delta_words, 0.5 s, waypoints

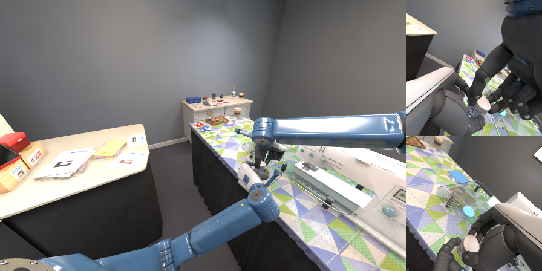R 303 470 547, 2 100 2, 73 -3 68, 36, tips 26 37 177, 33 96 178, 8 92 178, -14 61 80, -32 60 72. L 297 502 544, 69 36 63, 67 0 -74, 22, tips 22 -38 176, 23 -99 177, 9 -64 90, -14 -61 79, -31 -59 72. Camera 637, 0 49 87, 100 0 0

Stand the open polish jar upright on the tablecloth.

R right 1 up 3 near 1 ccw 12 close 15t491557474i496466488m501477490r500500500l501500501 L right 2 down 3 cw 1 close 15t500448477i508555477m500500500r500500500l501500501
